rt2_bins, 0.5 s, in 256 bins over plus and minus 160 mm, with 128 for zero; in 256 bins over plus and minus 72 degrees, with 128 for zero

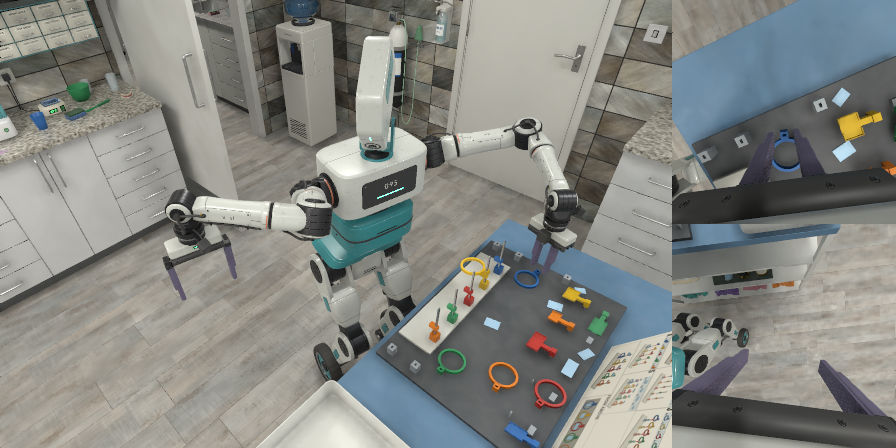R 170 -603 234, 0 0 -100, 0 -100 0, 128. L 489 349 53, 0 0 -100, 100 0 0, 34. Base. Camera 1039 -670 1079, -68 36 -64, 50 86 -5

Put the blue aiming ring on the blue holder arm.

0 128 128 128 128 128 128 0 129 128 109 128 128 128 187 128 128 128
